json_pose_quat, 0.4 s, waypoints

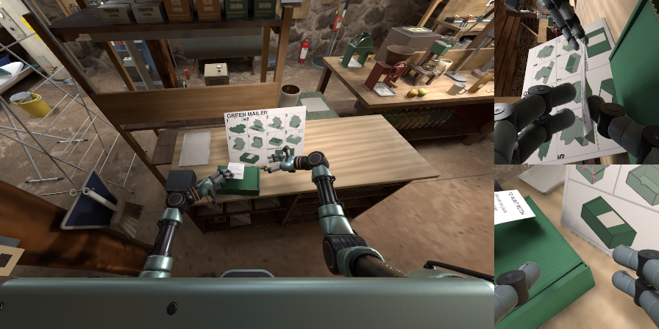R 606 -98 986, 39 75 -54, 81 -55 -18, 58, tips 0 -38 145, 12 37 146, -12 37 147. L 522 77 1012, 62 -77 -14, -9 11 -99, 6, tips 0 15 146, 12 -9 145, -12 -8 145. Base. Head 0 53. Camera 127 0 1618, 60 0 -80, 0 -100 0
{"right": {"position": [0.606, -0.098, 0.986], "rotation": [0.294, -0.793, -0.372, -0.381], "gripper": 0.058, "thumb": [0.000, -0.038, 0.145], "index": [0.012, 0.037, 0.146], "middle": [-0.012, 0.037, 0.147]}, "left": {"position": [0.522, 0.077, 1.012], "rotation": [0.217, -0.250, 0.711, -0.620], "gripper": 0.006, "thumb": [0.000, 0.015, 0.146], "index": [0.012, -0.009, 0.145], "middle": [-0.012, -0.008, 0.145]}, "base": [0.000, 0.000, 0.000], "head": [0.000, 0.926]}

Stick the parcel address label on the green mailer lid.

{"right": {"position": [0.613, -0.086, 0.981], "rotation": [0.293, -0.794, -0.372, -0.381], "index": [0.012, 0.038, 0.146], "middle": [-0.012, 0.038, 0.146]}, "left": {"position": [0.530, 0.050, 1.002], "rotation": [0.216, -0.249, 0.713, -0.619], "gripper": 0.016, "thumb": [0.000, 0.018, 0.145], "index": [0.012, -0.015, 0.146], "middle": [-0.012, -0.014, 0.147]}}
